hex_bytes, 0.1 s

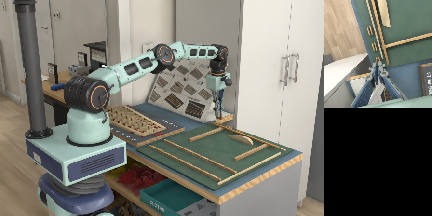R 254 632 1767, 6 100 6, -76 8 -65, 2. Base. Camera 701, 0 33 95, 100 1 0

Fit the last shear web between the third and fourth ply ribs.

8037F7794800800800FFF800800800
